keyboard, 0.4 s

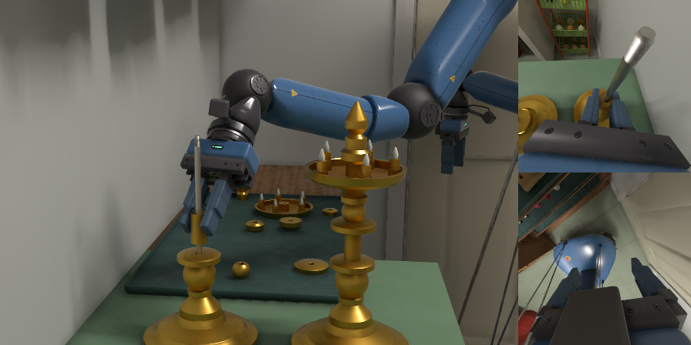R 495 388 1792, 0 100 0, 49 0 87, 94. L -82 281 929, -28 70 -65, -92 0 40, 21. Base. Camera 1230, 0 22 98, 100 0 0

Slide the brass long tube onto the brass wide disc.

L> f13 z15
